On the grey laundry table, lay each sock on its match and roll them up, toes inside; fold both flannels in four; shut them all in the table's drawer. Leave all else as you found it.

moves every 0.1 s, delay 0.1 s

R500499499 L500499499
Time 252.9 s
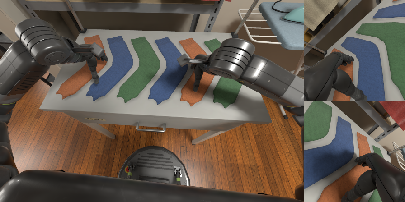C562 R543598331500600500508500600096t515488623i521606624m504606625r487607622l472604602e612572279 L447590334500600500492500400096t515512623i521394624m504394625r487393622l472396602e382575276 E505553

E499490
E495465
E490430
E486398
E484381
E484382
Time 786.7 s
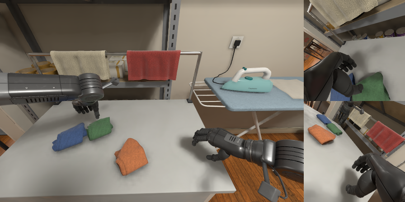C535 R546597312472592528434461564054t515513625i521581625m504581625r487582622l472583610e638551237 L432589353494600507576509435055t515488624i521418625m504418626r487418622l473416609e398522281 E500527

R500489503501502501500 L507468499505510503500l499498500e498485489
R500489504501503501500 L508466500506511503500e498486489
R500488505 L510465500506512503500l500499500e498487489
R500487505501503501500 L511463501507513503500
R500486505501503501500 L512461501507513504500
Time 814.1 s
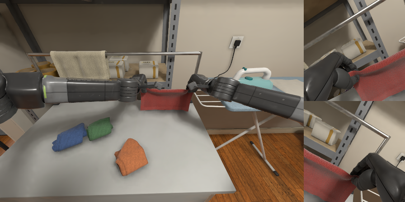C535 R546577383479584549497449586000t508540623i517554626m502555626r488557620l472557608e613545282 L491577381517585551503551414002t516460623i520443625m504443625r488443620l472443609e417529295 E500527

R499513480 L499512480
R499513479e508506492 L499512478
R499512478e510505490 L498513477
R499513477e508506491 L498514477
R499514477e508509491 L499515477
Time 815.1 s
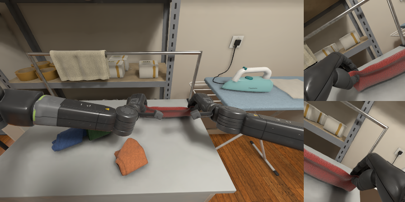C535 R546591363479583551498447585000t508540623i517554626m502555626r488557620l472557608e622554273 L491590361518583553503553415002t516460623i520442625m504443625r488443620l472443609e412535294 E500527

R499516480 L499516480e500509502
R499516480 L499516481e500508502
R499515481 L499515481e501508502
R499514482 L499515482e501510502
R499514484 L499515483e503510503
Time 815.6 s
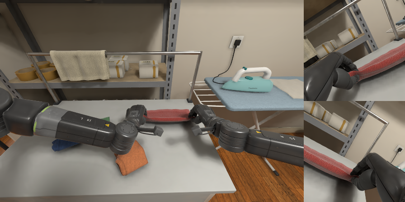C535 R546599353479583551497447585000t508540623i517554626m502555626r488557620l472557608e625558269 L491599352518583553503553415002t516460623i520442625m504443625r488443620l472443609e411540295 E500527

R499513485 L499513485
R499513486 L499513486
R499509488 L499509488
R499509489 L499509489
R499505493 L500505493
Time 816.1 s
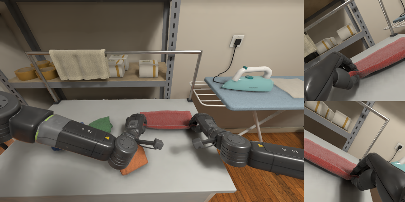C536 R546605346479583551497447585000t508540623i517554626m502555626r488557620l472557608e626562266 L491605344518583552503553415002t516460623i520442625m504443625r488443620l472443609e412544296 E500527

hold
hold
L499499500
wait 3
L498499500
hold
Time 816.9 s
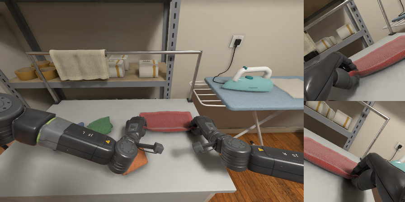C536 R546607345479583551497447585000t508540623i517554626m502555626r488557620l472557608e627562266 L491606343518583552503553415002t516460623i520443625m504443625r488443620l472443609e412545296 E500527

hold
hold
Rt509526489m502490495l500501501 L499499500t503477489
R499499500499500500500t508512496i503495498m501500499r500507502l500507502 L499499501499500500500t501491496i500503499m500497500r499491502l499492502
R499498501498500500500t506482503i503520502m501517501r499522503l497523503 L499499501498500500500t499519503i501481502m500483502r499480503l498476502
R499497501498500500500t506462502i502533501m501536500r500534501l499532499 L500498501498500500500t499538501i500466500m500470501r499467501l499470500
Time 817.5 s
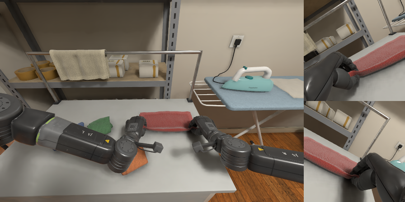C536 R546607345479584550498448585001t510540623i520555626m503557626r488561622l472562610e627562266 L491606344518584552503552415004t516460623i521441625m504440625r488438622l471437610e411545296 E500527

R500497501498500500500t504458500i501538498m501532499r500525500l502523497e499493502 L500497500498500500500t500540501i500469500m500468500r500475500l502476497
R500499498t502464498i501523497m501518498r500513499l502514496 L500499499498500500500t500532498i500481498l502488497
R499503497497500500500t501467496m500508498r500507499l501508497 L499502497497500500500t500529498i500493499r500493499l501492497
R499505497497500500500t500469496i500502500 L500503497497500500500t499528497r500496499
R499505497497500499500t500469495 L500504496497500500500t499529496
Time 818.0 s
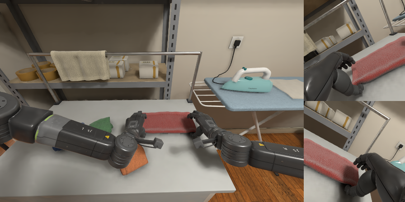C535 R546605347479585549498450587068t517511624i521594625m504593625r487593622l472594607e626560267 L491605345518585550503550413067t516488625i521406625m504406626r487407622l472406607e411544296 E500527

R499506496497500499500t500471494 L500505496497501500500t498528495
R499506495497500500500t499472494 L500505495t498527495
R500506495497500500500t499474494 L500505495497501501500t498525495
R500506495497500500500 L500505494t497524494
R500505495t497480494 L500505494498500500500
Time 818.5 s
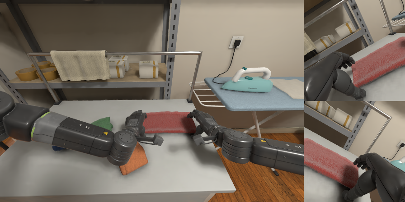C535 R546603346479587545497454589082t518498624i521594626m504595625r488595622l472596607e627558267 L491603344518587546503546411081t516501625i521406625m504405626r487405622l472404607e410542296 E500527

R500504495498500500500t496484495 L500504494498500500500
R500503495498500499500t496488496 L499502495498500500500t498516494e501496500
R500498496497498498500t498494497 L499498496497502502500t498511495
R500493496497496497500t497497498 L500492496497504502500t498504497
R500486498496493497500 L500485496496507503500t499498499
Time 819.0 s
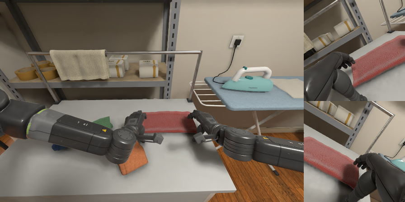C536 R546603344480590540495459591091t516488621i521594626m504595625r488595622l472596607e627557266 L491603342517589541501542409095t514516620i521406625m504405626r487405622l472404607e410539295 E500527

R499481498495492497500t499508503 L500481497495508503500t501489504
R499480499494491496500t500510504 L499481498494509504500t501487504
R499482500495490495500t501510503 L499483499494509504500t501490504
R500484502496489495500e499491499 L499484500495510505500t501494501e494479489
R501484503496488495500e499482499 L499484500496512505500e495479489
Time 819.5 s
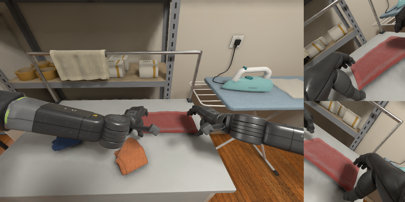C535 R546595343481594530480467592081t515498624i521594626m504595625r488595622l472596607e628550265 L491595341517594531487533407082t515502624i521406625m504405626r487405622l472404607e406531290 E500527

R502484504496487494500 L498484501496513505500t500499500
R503485506496487494500 L498486500496513505500
R503486508497487494500 L497486501496512505500
R503487509497487495500 L498487501496512505500
R504489509497487495500 L497488502496512505500
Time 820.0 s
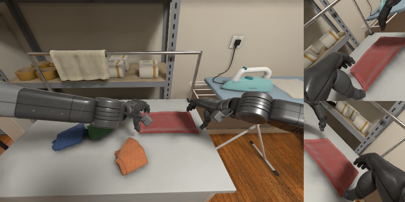C535 R548589346485597520458475587080t515500624i521594626m504595625r488595622l472596607e627543265 L490589341514597521465524410080t515501624i521406625m504405626r487405622l472404607e404522285 E500527

R504491510497488495500 L497490502497512505500e503483492
R505493510497489495500 L497493502497511505500
R504494510497490495500 L497494502497510504500
R504495509498491496500 L497496502497508503500
R503497508498493497500 L497497502498506503500e498501500
